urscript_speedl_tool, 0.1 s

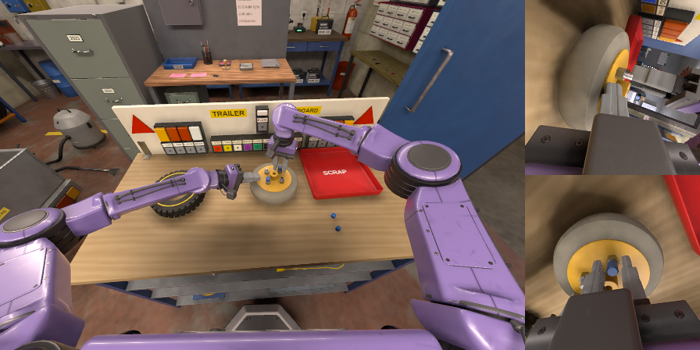R 69 481 475, 0 100 0, 94 0 -34, 26. L -24 498 439, 85 36 39, 33 -93 14, 0. Base. Head -1 48. Camera 569, 0 74 67, 100 0 0

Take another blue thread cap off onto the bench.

speedl(in_tool([-0.002, -0.001, -0.009, 0.00, 0.00, 0.00]), a=5) # right
rq_move(255) # right
speedl(in_tool([0.000, 0.000, 0.000, 0.00, 0.00, 0.00]), a=5) # left
rq_move(255) # left
set_base([0.000, 0.000, 0.00])
set_head([0.00, 0.00])
